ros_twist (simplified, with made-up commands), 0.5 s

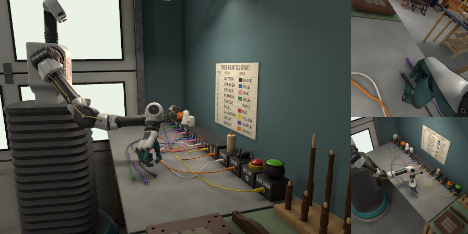R 484 -505 34, 20 -12 -97, -62 -78 -3, 11, tips 17 29 106, 18 65 108, 6 43 74, -10 40 66, -21 39 59. Base. Camera 425 -1495 419, 14 97 -19, 99 -15 -2

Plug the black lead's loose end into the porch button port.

twist: {linear: {x: -0.005, y: -0.006, z: -0.005}, angular: {x: -0.05, y: 0.02, z: -0.12}}
gripper: {position: 0.011}
thumb: {thumb_x: 0.000, thumb_y: 0.000, thumb_z: 0.000}
index: {index_x: 0.000, index_y: 0.000, index_z: 0.000}
middle: {middle_x: 0.000, middle_y: 0.000, middle_z: 0.000}
ring: {ring_x: 0.000, ring_y: 0.000, ring_z: 0.000}
little: {little_x: 0.000, little_y: 0.000, little_z: 0.000}
cmd_vel: {linear: {x: 0.000, y: 0.000}, angular: {z: 0.000}}
